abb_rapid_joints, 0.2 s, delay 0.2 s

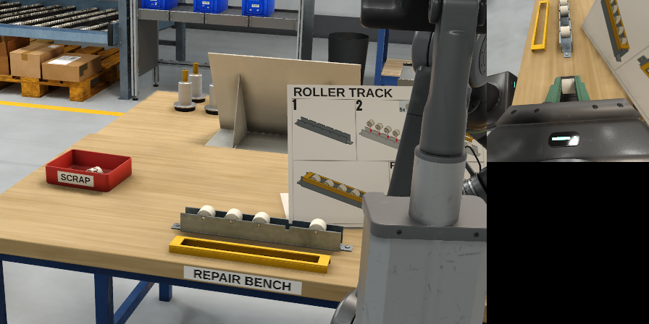R joints 35 29 88 47 89 55, 434 -117 911, 17 77 -61, 98 -21 0, 26. Torso joints 318. Base. Camera -957 193 1520, 94 1 -33, 2 -100 3
MoveAbsJ [34.9,28.7,88.2,46.9,89.4,55.4], vmax, fine, tool0;
g_MoveTo 25.8;
Set_torso [318.0];
Set_base [0.0,0.0,0.0];

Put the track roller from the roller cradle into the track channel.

MoveAbsJ [29.5,22.4,87.9,49.0,90.2,63.6], vmax, fine, tool0;
g_MoveTo 0.0;
Set_base [-0.2,0.1,0.0];
